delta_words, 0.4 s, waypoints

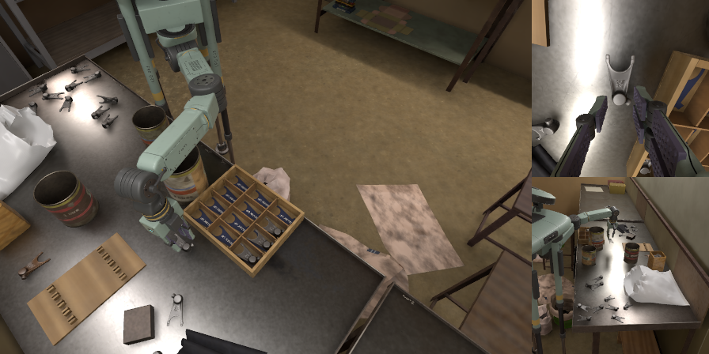R -237 784 337, 14 99 -7, 48 -1 88, 33. Base. Camera 840, -1 82 57, 100 1 0

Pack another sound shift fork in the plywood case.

R right 3 down 1 near 2 tipleft 1 B500500500
